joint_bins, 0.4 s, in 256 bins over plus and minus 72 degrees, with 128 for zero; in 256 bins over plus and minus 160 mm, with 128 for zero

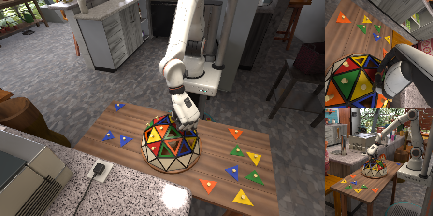R joints -1 9 124 23 41 -110, 525 62 176, 7 -28 -96, 34 91 -24, 0, tips 24 50 155, 26 79 157, 9 63 92, -15 60 81, -31 59 74. Torso joints 541. Base. Camera 1008 185 789, -65 -29 -70, -36 93 -4

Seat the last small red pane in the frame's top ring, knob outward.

128 129 128 129 127 127 5 127 123 130 128 133 130 128 128 128 128 128 128 128 128 128 128 128 128 128
